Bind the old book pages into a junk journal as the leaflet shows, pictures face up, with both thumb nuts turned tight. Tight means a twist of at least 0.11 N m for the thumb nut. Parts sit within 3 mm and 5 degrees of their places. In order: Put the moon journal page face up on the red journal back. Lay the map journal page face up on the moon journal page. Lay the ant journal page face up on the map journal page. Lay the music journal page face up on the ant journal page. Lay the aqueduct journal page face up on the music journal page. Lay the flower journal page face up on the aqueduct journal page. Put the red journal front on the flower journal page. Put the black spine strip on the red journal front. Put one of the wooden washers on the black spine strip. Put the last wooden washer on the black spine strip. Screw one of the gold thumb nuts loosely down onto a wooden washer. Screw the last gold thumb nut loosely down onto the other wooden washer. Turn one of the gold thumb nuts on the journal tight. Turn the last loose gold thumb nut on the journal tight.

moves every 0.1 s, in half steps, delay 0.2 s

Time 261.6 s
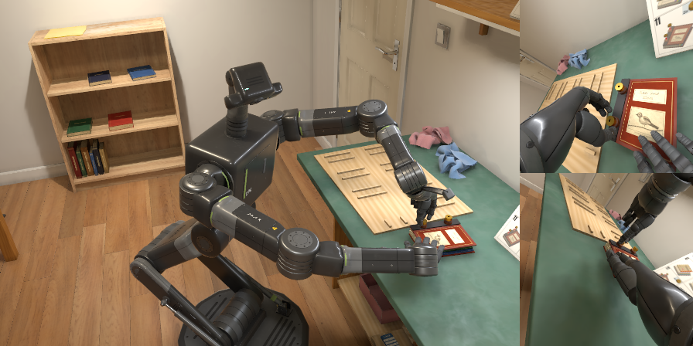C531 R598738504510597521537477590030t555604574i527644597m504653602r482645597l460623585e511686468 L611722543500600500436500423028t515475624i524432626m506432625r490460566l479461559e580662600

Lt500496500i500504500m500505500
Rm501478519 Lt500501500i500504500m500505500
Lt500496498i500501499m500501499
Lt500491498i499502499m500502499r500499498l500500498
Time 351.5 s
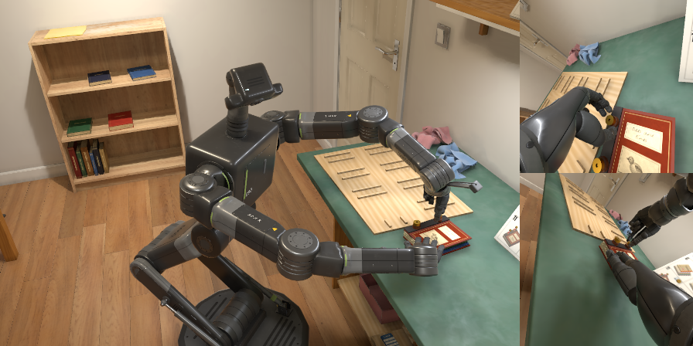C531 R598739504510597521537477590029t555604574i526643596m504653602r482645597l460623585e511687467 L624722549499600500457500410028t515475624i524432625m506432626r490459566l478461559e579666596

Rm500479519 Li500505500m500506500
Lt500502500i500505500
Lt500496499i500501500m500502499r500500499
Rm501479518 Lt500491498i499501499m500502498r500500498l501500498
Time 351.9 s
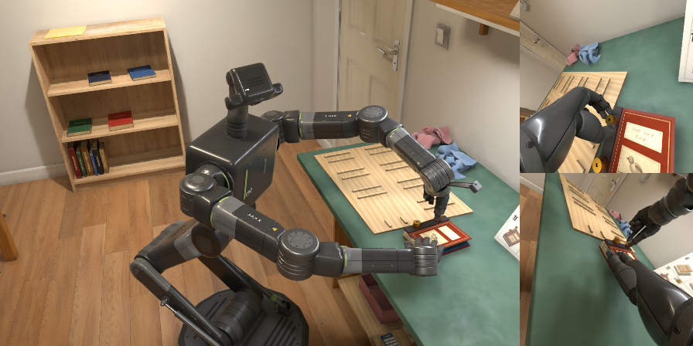C531 R598739504510597521537477590030t555604574i526643596m504653602r482645597l460623585e511687467 L624722549499600500457500410017t515470625i524437625m506439626r490459566l478461559e579666596

Rm501478519 Lt501486496i499502498m499504497r500500497
Rm501478518 L500500500499508498500i499503499r500500497l501500497e500490504
Rm500480518 L501498502499530498500t500490497i500504499r500500497e501472522
Rm500479518 L501498502500556500500t500492498m500504499r500500497l501500498
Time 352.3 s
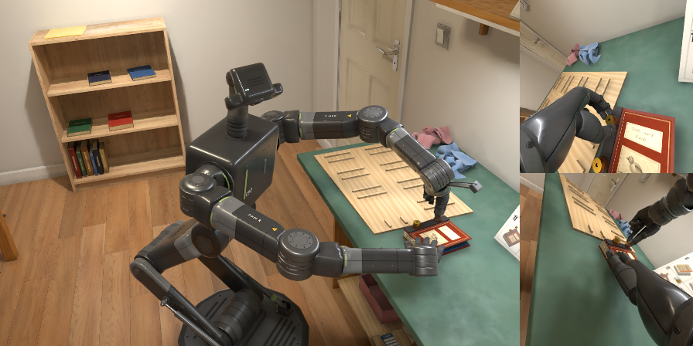C531 R598739504510597521537477590030t555604574i526643596m504654602r482645597l460623585e511687467 L624722549499600500457500410014t515468624i523439625m506440625r490459564l479461558e579666597

L502498503500582500500t500491498r500500497l500500498e509476571
L501500502500598500500t500490497i499504499m500505498l500500498
L501500502500606500500t501488497r500499497l500500498
L501498502500608500500l500499498
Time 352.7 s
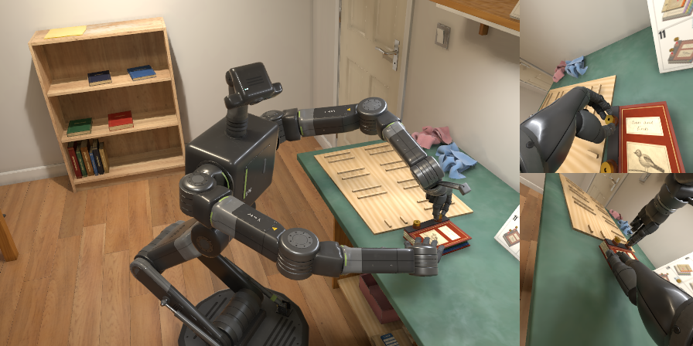C531 R598739504510597521537477590030t555604574i526643596m504654601r482645597l460623585e511686468 L624722549500600500429500430014t515468624i524440625m506440625r490460561l479460555e580661605

Rm501478518 L500498500500608500500r500499497l500499498
L502498499498610501500l500499498e492508593
L502500499498608501500
L502498499497606499500t500489497r500499499l500499499
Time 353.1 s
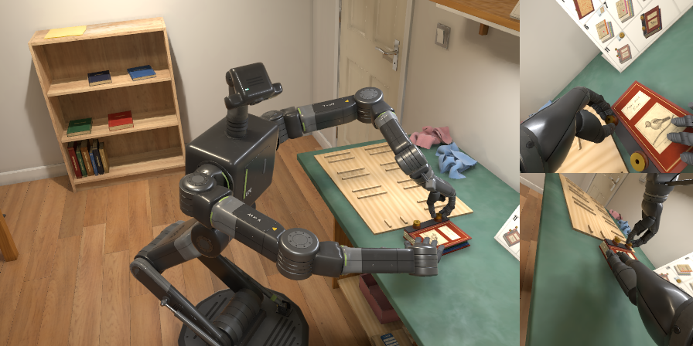C531 R598739504510597521537477590030t555604574i526643596m504653602r482645597l460623585e512686468 L624722549499600501400499506013t515467624i524439625m505440625r490459558l478459552e580661629

L501500497497594499500
L501498497497586499500
L501498497497582499500
L499498498497582499500
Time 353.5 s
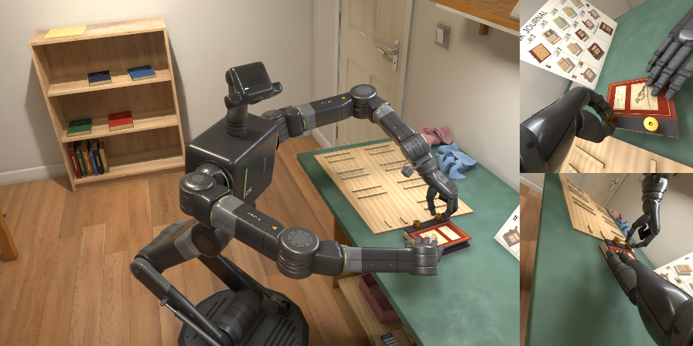C531 R598738504510597521537477590029t555604574i526643596m504653602r482645597l460623585e512686468 L624722549499600501423499563013t515468624i524440625m505440625r490458557l478459551e578664638

Rm500479518 L500498496500582500500e508544482
L500498496500588500500e512564461
L498500497498592501500
L496500498498586501500t500488496m501503499r500499499
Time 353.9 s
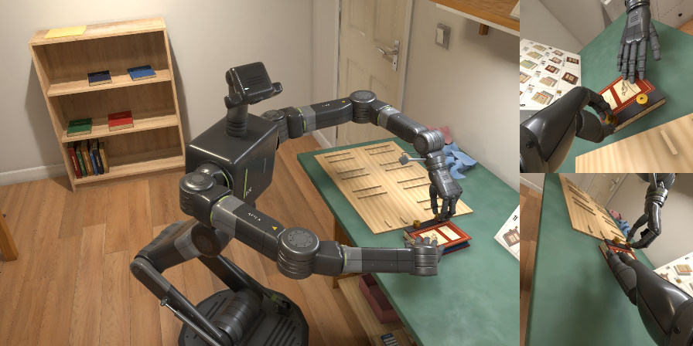C531 R598739504510597521537477590029t555604574i526643596m504653602r482645597l460623585e512687468 L624722549500600501477499597013t515468625i524440625m505441625r490458557l478458551e580674636

L495498496498572501500
L495498496500544500500
Rm500479518 L495498496501520502500t500490497
Lt500496499i500501500m500501500
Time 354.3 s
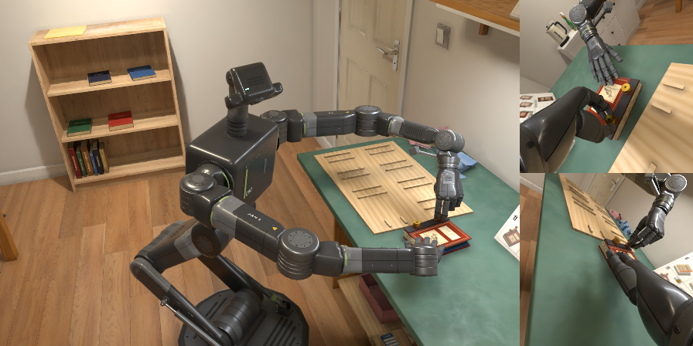C531 R598739504510597521537477590030t555604574i526643596m505653602r482645597l460623585e511687468 L625722549500600500526500597013t515468624i524440625m506440625r490457556l478458551e581678627

Lt501500500i500499500m499500500
Lt500501500i500498500m500499500
Lt500501500i500498500m500498500
Lt500501500i500497500m500497500
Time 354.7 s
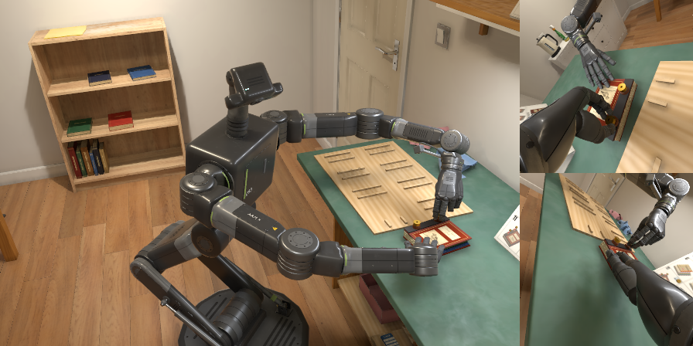C531 R598739504510597521537477590030t555604574i526643596m504653602r482645597l460623585e511686467 L624722549500600500535500594015t515469625i524439625m506440625r490457556l478458551e582679624

Lt500503500i500495500m500494500r500500501
Lt500505499i500495500m500494500r500501502l500500503
Lr500502506l500501504
Lt500502500i500498500r500501504l501502506
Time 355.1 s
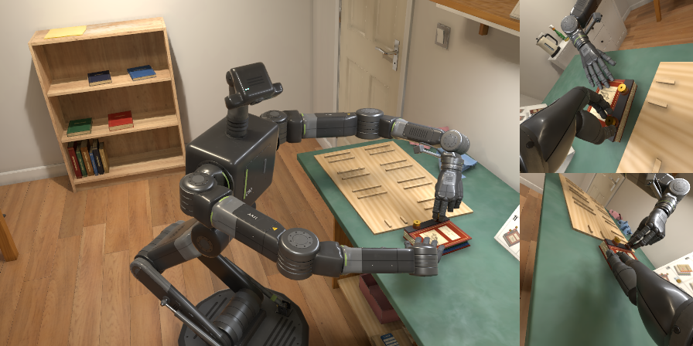C531 R598739504510597521537477590030t555604574i526643596m504653602r482645597l460623585e511686467 L624722548500600500535500594021t515472625i524436625m506437625r490457556l478458551e582679624

L500500500500498500500m500499500r500503504
L500500500500482500500t500499500r500502504l500500502
L500500500500458500500l500500502
L499498503500434500500
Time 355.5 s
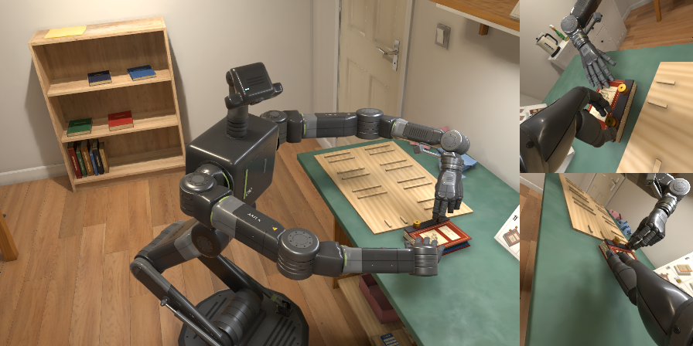C531 R598739504510597521537477590030t555604574i526643596m504653602r482645597l460623585e511686468 L624722548500600500533500594029t515476624i524432625m506432625r490460562l479460557e581679625

L499498503500416500500r500499501l501501502e488482567
Rm500479519 L500496500499410498500r500499501
L499496498499410498500r500499501
L496498498500414500500
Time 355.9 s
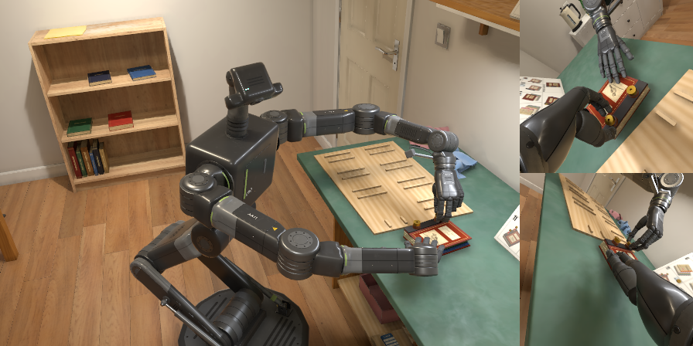C531 R598739504510597521537477590030t555604574i526643596m504653602r482645597l460623585e511686468 L624722549500600501494499600028t515475624i524432625m506432625r490461565l478460559e580677634

Rm500480518 L497498499498414501500
Rm500479518 L499498498498414501500
L500498500500410500500
L499498498500402500500
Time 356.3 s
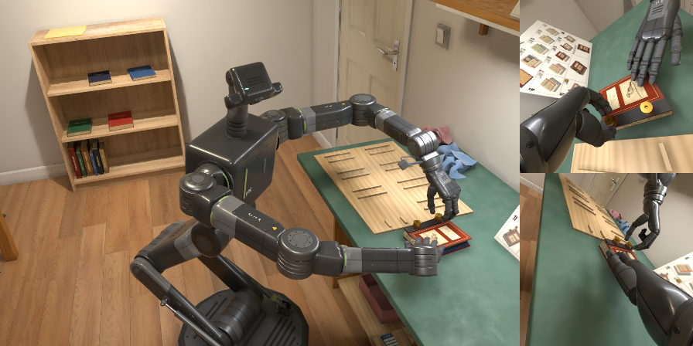C531 R598739504510597521537477590030t555604574i526643596m504654602r482645597l460623585e511686468 L624722549500600500438500578028t515475624i524432625m506432625r490460566l479461559e578672640

Rm500480518 L500498500500394500500
L500498500502392499500e513492416
Rm500480517 L500498500503390501500
Rm500479518 L498498501503390501500
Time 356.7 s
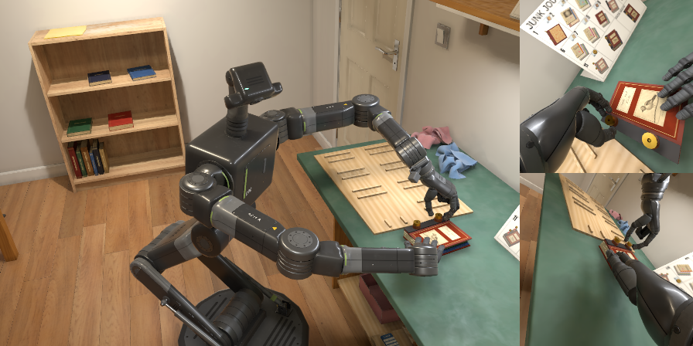C531 R598739504510597521537477590030t555604574i526643596m504654602r482645597l460623585e512686468 L624722549500600499403500523028t515475624i524432625m506432625r490460566l479461559e580671632

L497500499501390502500e500504393
L496502500501392502500e494498395
L496500500503400501500e486484401
L496498500503418501500e483478420
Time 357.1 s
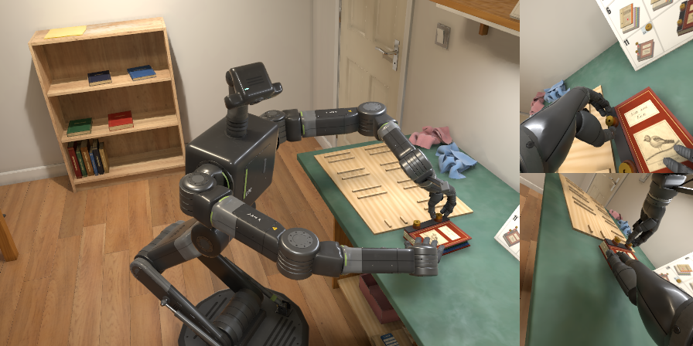C531 R598739504510597521537477590030t555604574i526643596m504654602r482645597l460623585e512686468 L625722549500600499414500450028t515475624i524432625m506432625r490460566l479461559e582671613

L497496502501448502500e488482447
L497498502500474500500
hold
hold
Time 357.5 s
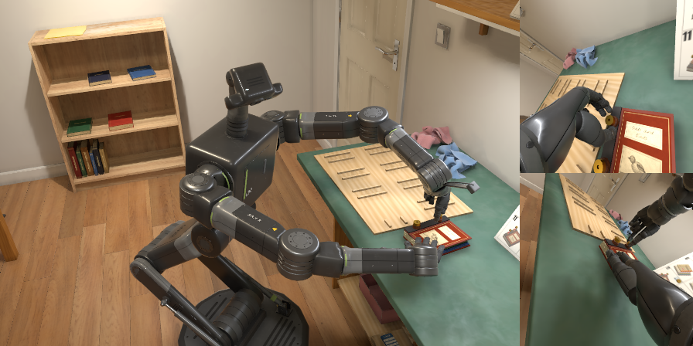C531 R598739504510597521537477590030t555604574i526643596m504654602r482645597l460623585e511686467 L624722549500600500456500410028t515475624i524432625m506432625r490460566l479461559e580667597

Rm501479518 L500500500
hold
Lt500498500i500502500m500503500
Lt500493500i500507500m500505500
Lt500491500i500509500
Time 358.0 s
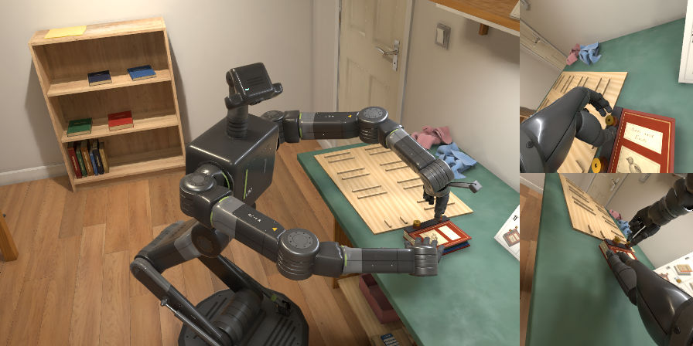C531 R598739504510597521537477590030t555604574i526643596m504654602r482645597l460623585e511686467 L624722549500600500457500409028t515475624i524432625m506432625r490460566l479461559e580667597

Rm500479517 Lt500496500i500504500m500505500
Lt500502500i500504500m500505500
Lt500499500i500501500m500501500
Lt501494498i499503499m500501499r500500499l500500499
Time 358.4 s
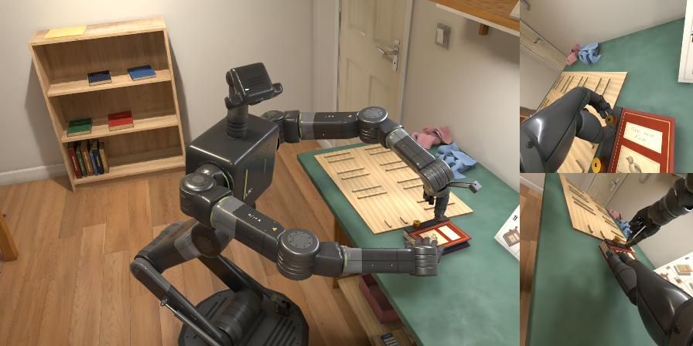C531 R598739504510597521537477590030t555604574i526643596m504654602r482645597l460623585e511686467 L624722549500600500457500410017t515470624i524439625m506438625r490460566l479461559e580667597

Rm501478518 Lt501490498i499503499m500501499r500500497l500500497
L498498501500504500500
Rm501477519 L500498500500524500500i500504499m500502499r500500497e502478515
L501498502500548500500i499505499m500503499r500500497l501499498
L501498502500574500500t500492498i499506498l501499498e507468563
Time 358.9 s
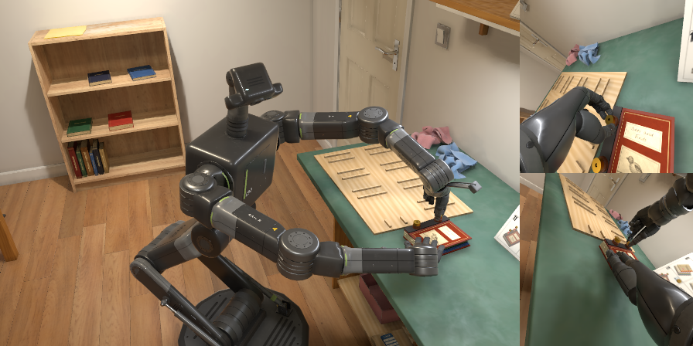C531 R598739504509597521537477590029t555604574i526643596m504653601r482645597l460623585e511686467 L624722549500600500455500411015t515468624i524439625m506439625r490460563l479461557e580667597

L501498502500594500500r500500497l501499498
L501498502500606500500t500491498r500500497l500500498
Rm500477519 L501498502500608500500t500490497m500503498l500500498
Rm501477520 L500498500500606500500t501488497r499499498l500500498
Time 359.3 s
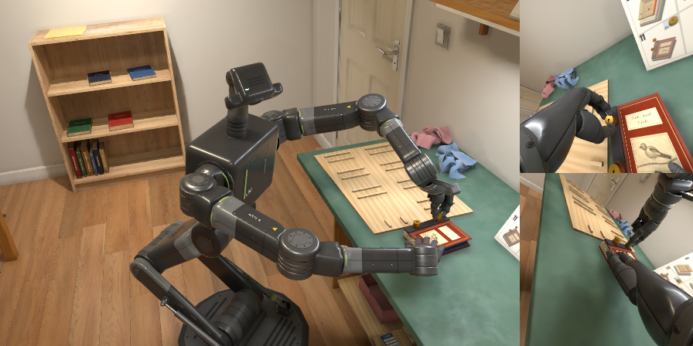C531 R598739504509597521537477590029t555604574i526643596m504653602r482645597l460623585e512686468 L624722549500600500410500456014t515469624i523440625m506440625r491460559l479460554e581661613

L500498500498606501500m500504499l500499498
L500498500498606501500r499499499
Rm500478519 L502498499498608501500e489516572
L502498499497600499500t500490497i499506498m500504498r500499499l500499499
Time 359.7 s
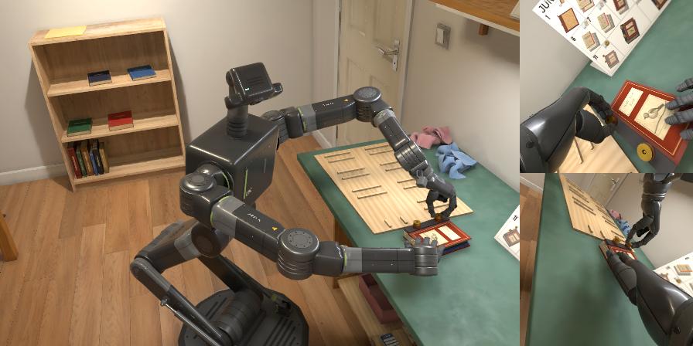C531 R598738504510597521537477590029t555604574i526643596m504653602r482645597l460623585e511686467 L624722549499600501404499528014t515468624i524440625m506439625r490459557l479459552e580663632

L502498499497588499500
L501500497497582499500
L501498497500582500500r500498499
L499498498500582500500
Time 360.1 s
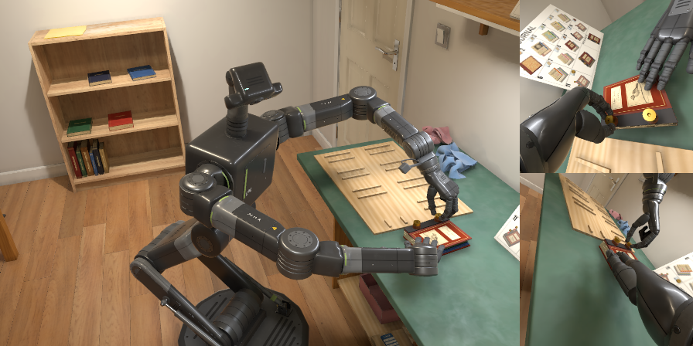C531 R598738504510597521537477590030t555604574i526643596m504653602r482645597l460623585e511686468 L624722549500600501435499576014t515468624i524440625m506439625r490458557l478458551e578666639

L499498498500588500500e510564466
L499498498498594501500
L499500498498590501500
L498498497498574501500
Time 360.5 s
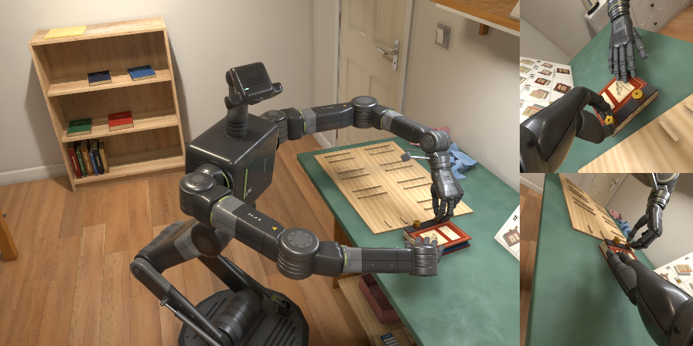C531 R598739504510597521537477590030t555604574i526643596m504654602r482645597l460623585e511686468 L624722549500600501498499600014t515468624i524441625m507440624r490457556l478458551e580677634

L496498498500550500500
L496498498500524500500i499504499
Lt500495499i500502500m500502500
Lt501500500i500499500m500499500
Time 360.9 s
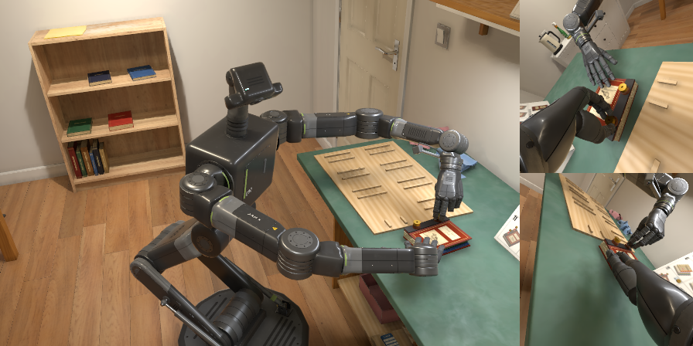C531 R598739504510597521537477590030t555604574i526643596m504654602r482645597l460623585e511686468 L624722549500600500533500594014t515468624i524441625m507440624r490457556l478458551e581679625

Lt500501500
Lt500501500i500498500m500498500
Lt500501500i500497500m500497500
Lt500502500i500496500m500496500
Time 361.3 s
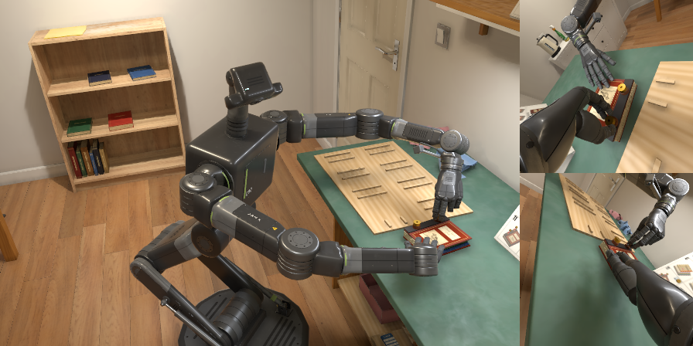C531 R598739504510597521537477590030t555604574i526643596m504653602r482645597l460623585e511686468 L624722549500600500534500594017t515471625i524440625m507439625r490457556l478458551e582679624

Lt500504499i500494500m500495500r500501502l500501501
Lt500504499r500502506l501502505
Lt500502500m500497501r500502504l500502504
Rm500477518 Li500498500r500502507l501502504
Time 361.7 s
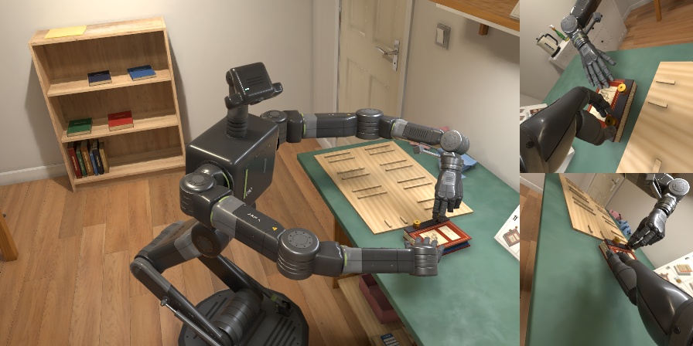C531 R598739504510597521537477590030t555604574i526643596m504654602r482645597l460623585e511686468 L624722548500600500534500594025t515474624i524435625m507434625r490457557l478459551e582679624

L500498500500486500500l500501504
L500498500500464500500r500501505
L501500502500438500500r500500502
Rm500476519 L499500503500418500500r500500501l501500502
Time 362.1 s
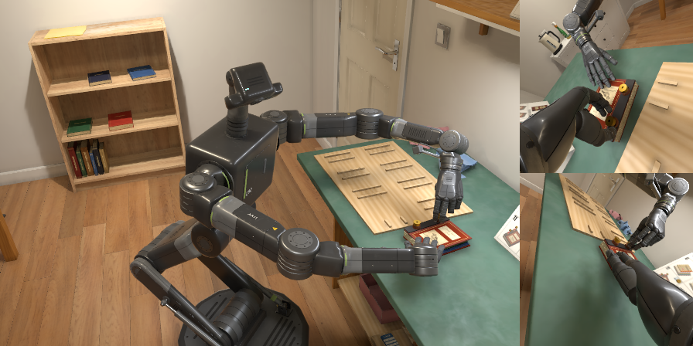C531 R598739504510597521537477590029t555604574i526643596m504653602r482645597l460623585e511686468 L624722548500600500524500597028t515475625i524432625m507432626r490460565l478461558e581679627

L498498501500408500500e489476560
L499496498500408500500
Rm501476519 L499498498500410500500
L499498498500412500500
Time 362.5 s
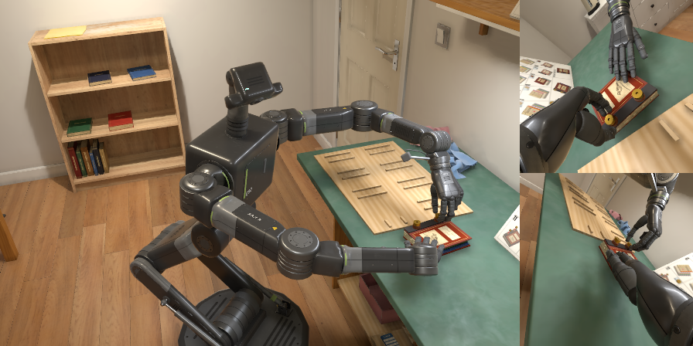C531 R598738504510597521537477590029t555604574i526643596m504652602r482645597l460623585e511686468 L625722549500600501465499594028t515475625i524432625m507432626r490460566l479461560e579675639

L499498498500410500500
Rm501476520 L499498498500408500500
L499498498500400500500
Rm501477520 L499496498499394498500
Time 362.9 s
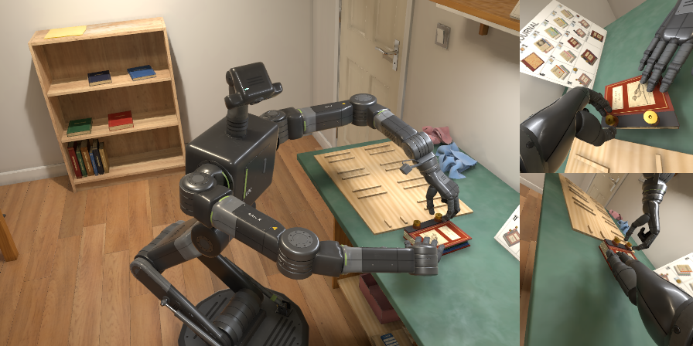C531 R598738504510597521537477590029t555604574i526643596m504653602r482645597l460623585e512686468 L624722549499600500417499556028t515475625i524432625m507432626r490460566l479461560e579672638

Rm500478519 L500498500502392499500
L498500501502390499500
L498498501503390501500e505498397
Rm500478519 L497498499501390502500
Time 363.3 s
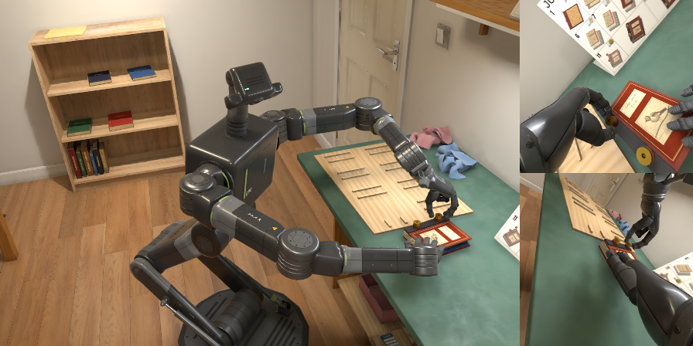C531 R598738504510597521537477590029t555604574i526643596m505653602r482645597l460623585e511686468 L625722549500600499400500495028t515475625i524432625m507432626r490460566l479461560e581671628

L496498500501392502500e493490397
L494502501501402502500e489476402
Rm500478519 L497498502503420501500e485468419
Rm500478519 L498496501503446501500
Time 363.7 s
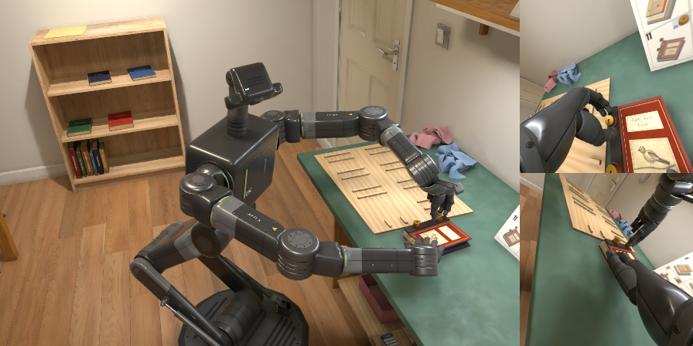C531 R598739504510597521537477590030t555604574i526643596m504654602r482645597l460623585e511687467 L624723549500600499436499423028t515475625i524432625m507432626r490460566l479461560e581669604

L498498501501474502500e492492470
hold
hold
Rm500478518
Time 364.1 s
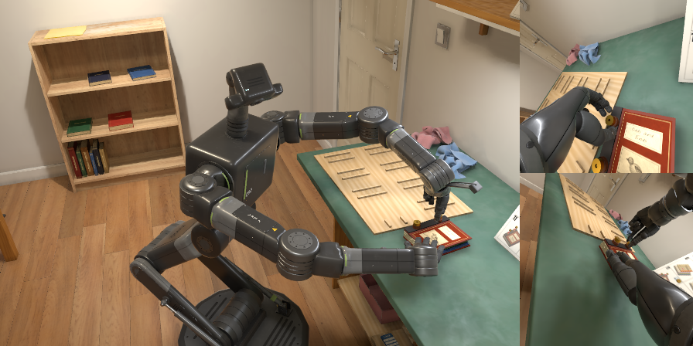C531 R598739504510597521537477590030t555604574i526643596m504654602r482645597l460623585e511687467 L624722549500600500458500409028t515475625i524432625m507432626r490460566l479461560e580667597

Lt500496500i500502500m500503500
Lt500494500i500507501m500506500
Lt500494500i500509501
Rm501478518 Lt500495500i500505500m500506500
Lt500498499m500501499
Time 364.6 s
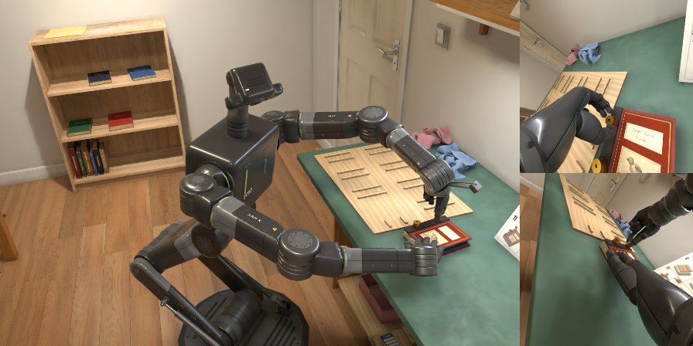C531 R598739504510597521537477590030t555604574i526643596m504653602r482645597l460623585e511687467 L624722549500600500457500410021t515471625i524435626m507436626r490460566l479461560e580666597

Lt501493498i499502499m500502499r500500499l500500499
Lt501488496i499505498m499504498r500500497l500500497
Rm501478519 Lt501485496i499507498m499505498l501500497
L499498503500504500500r500500497
L501496502499522498500i499507498m500505498r500500497l501499497e502480515
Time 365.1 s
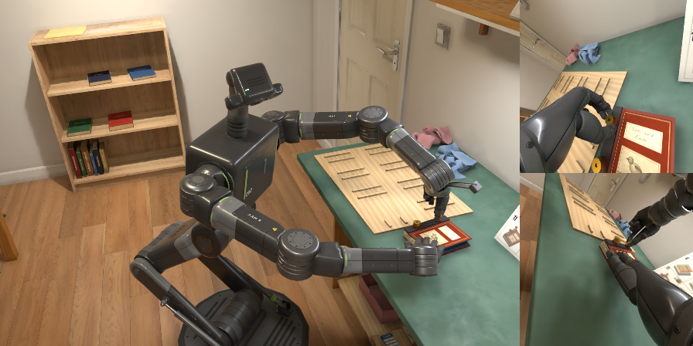C531 R598739504510597521537477590029t555604574i526643596m504653602r482645597l460623585e511687467 L624722549499600500457500410015t515469624i523439625m506439625r490460565l479461559e579667596

L501496502499546498500
L501498502500576500500r500500497e507468563
L501498502500596500500r500500497l500500498
L501498502500604500500
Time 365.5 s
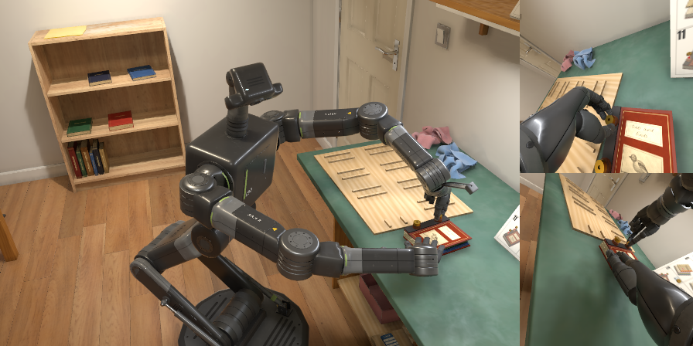C531 R598738504510597521537477590030t555604574i526643596m505653602r482645597l460623585e511686468 L624722549500600500444500417013t515468624i524440625m506440624r490460561l479460555e580664600

L503498501500606500500t502486496r500499497l500500498
L502498499500608500500
L502498499498608501500
L499498498498608501500t501486496m500503499r499499499l500499499
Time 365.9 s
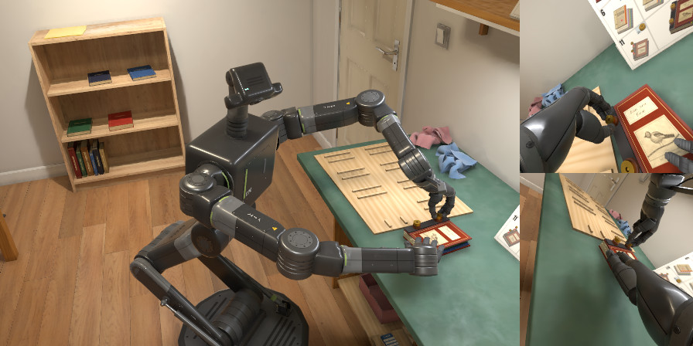C531 R598739504510597521537477590030t555604574i526643596m504653602r482645597l460623585e512686468 L624722549499600501402500482013t515468624i524440625m506442624r491460558l479460553e581661623

Rm500478519 L499498498497608499500e489514572
L499498498497600499500
L499498498497588499500t500488496m500502499r500498499l500499499
L499498498499584498500t499489496
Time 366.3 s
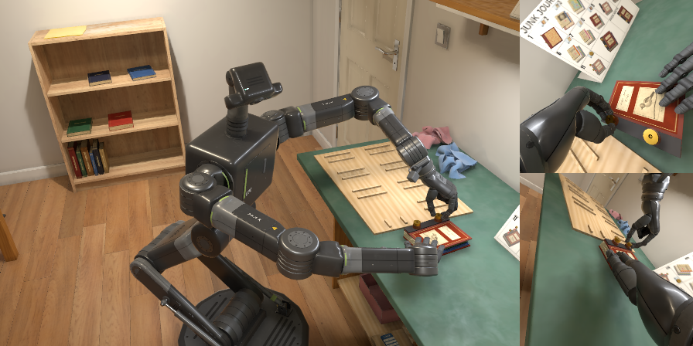C531 R598739504510597521537477590030t555604574i526643596m505653602r482645597l460623585e511686468 L624722549499600501411499546013t516468624i524440625m506441624r490459557l479459552e579664635

L498498497499582498500t499491497i499506498m500501499
L498498497500580500500
L498496497500586500500m500501500e510562469
L497498499500594500500
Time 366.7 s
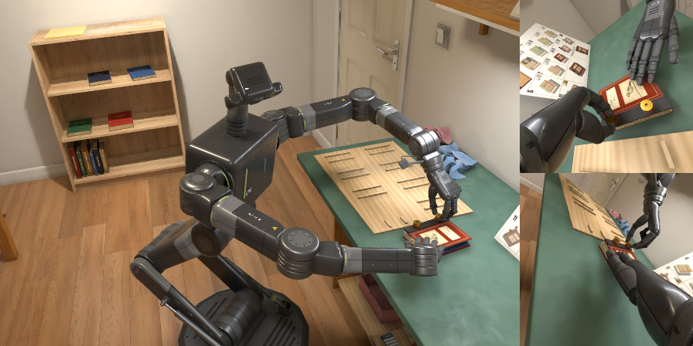C531 R598739504510597521537477590030t555604574i526643596m505653602r482645597l460623585e511686468 L625722549500600500458500591013t515468624i524440625m506441624r490457556l478458551e579670639

L496500500498590501500t500489497
L497498499500576500500t499488497i499507498m500503499
L496498498500554500500t499487496
hold
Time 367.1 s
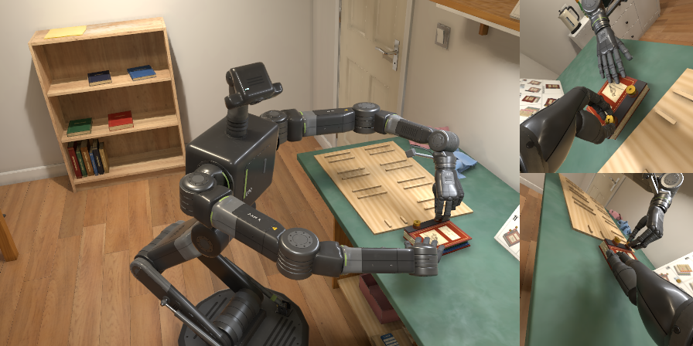C531 R598739504510597521537477590030t555604574i526643596m504654602r482645597l460623585e511686468 L624722549500600500511500599013t516468624i524440625m506441624r490457556l478458551e581678631

L497498499502508499500t499493498i499503499m500501499
Lt500499500i500499500m500499500
Lt500501500i500498500m500499500
Lt500501500i500498500m500498500
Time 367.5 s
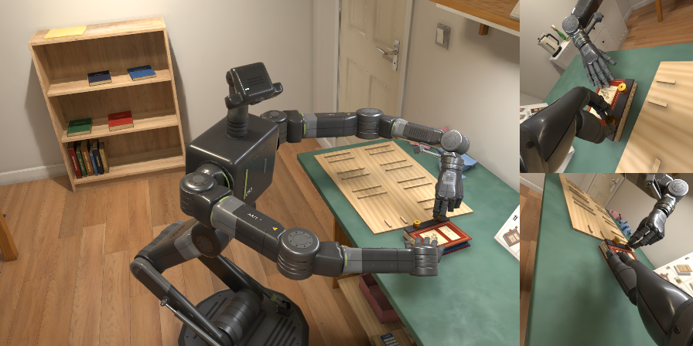C531 R598739504510597521537477590030t555604574i526643596m504653602r482645597l460623585e511686467 L624722549499600499534501594012t516468624i524440625m506441624r490457556l478458551e582679624

Lt500502500i500498500m500497500
Lt500502499i500497500m500497500
Lt499505500i500494500m500493501r500501504l500501503
Rm500477519
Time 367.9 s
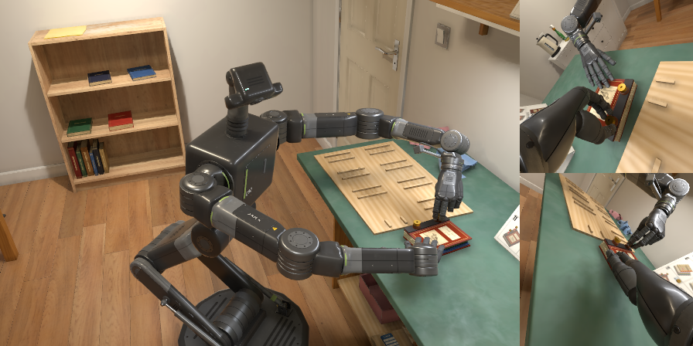C531 R598739504510597521537477590030t555604574i526643596m504654602r482645597l460623585e511686468 L624722549500600500534500594018t516471624i524438625m506438624r490457556l478458551e582679624

Lt499503500r500502507l501502506
Ll500501503
L500498500500488500500r500500503
L500500500500466500500r500500502l500500502
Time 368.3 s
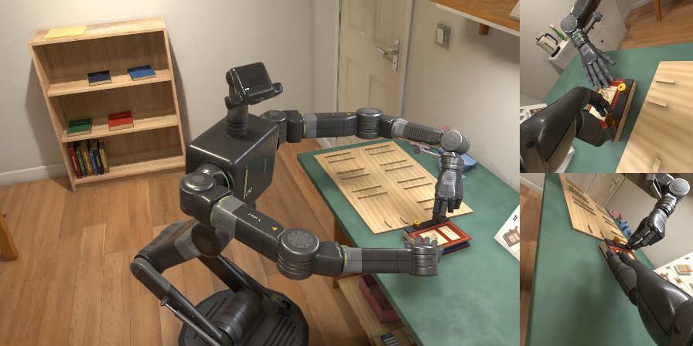C531 R598739504510597521537477590030t555604574i526643596m504653602r482645597l460623585e511686468 L624722549500600500534500594028t515475624i524432625m506432625r490458560l478460554e582679624

L498500501500440500500r500500502
L498498501500420500500
Rm500478518 L500496500500410500500m501500500r500500502l501500502
L499498498500408500500r500501501
